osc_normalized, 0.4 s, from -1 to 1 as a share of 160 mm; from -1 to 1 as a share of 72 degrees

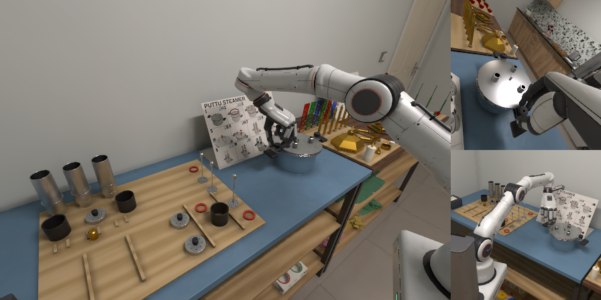R 628 -271 135, -4 -2 -100, -95 -32 4, 23, tips 20 40 177, 33 85 178, 9 83 179, -14 61 80, -31 59 72. Base. Camera 383 532 571, 46 -73 -50, -84 -54 2

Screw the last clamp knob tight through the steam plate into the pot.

[0.000, 0.000, 0.000, 0.000, 0.000, 0.000, 0.46, 0.006, -0.010, -0.007, -0.003, 0.050, 0.000, 0.000, 0.070, -0.006, 0.001, -0.017, 0.043, 0.003, -0.022, 0.055, 0.000, 0.000, 0.000]
